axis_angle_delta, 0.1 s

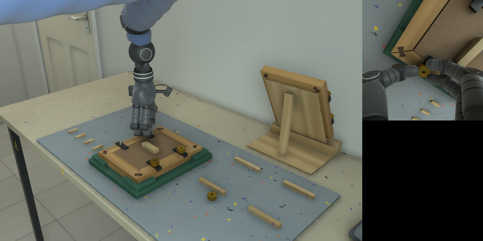R 779 -78 62, 1 0 -100, -83 -56 0, 12, tips 0 -18 158, 15 15 159, -15 17 160. Base. Camera 154 -921 614, 61 66 -44, 73 -68 -1

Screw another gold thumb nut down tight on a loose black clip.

position: 0.0 0.0 0.0; rotation: 0.00 0.00 -1.00 23.0; gripper: 0.0; thumb: 0.0 1.1 -0.6; index: 0.0 -1.0 -0.5; middle: 0.0 -1.2 -0.6
base: 0.0 0.0 0.0
